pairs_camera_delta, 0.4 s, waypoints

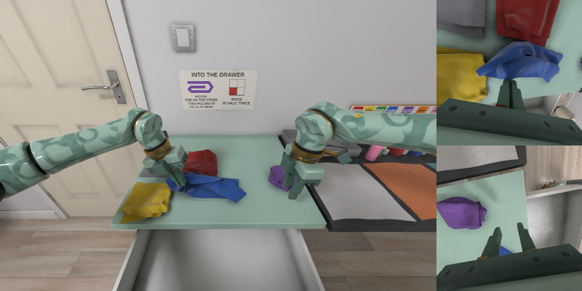R 204 125 473, -5 82 56, 5 57 -82, 34. L -118 114 521, 32 78 53, 94 -22 -25, 3. Base. Head 0 34. Camera 1214, 0 -82 -57

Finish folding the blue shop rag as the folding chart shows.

R: position x=-10 y=+1 z=+3 rotation rx=+0.3 ry=-0.1 rz=+0.2 | L: position x=-20 y=+20 z=+14 rotation rx=+0.1 ry=+0.0 rz=-0.1 grip=-1 | base forward=+0 left=+0 turn_left=+0.0 | head pan=+0.0 tilt=+0.1
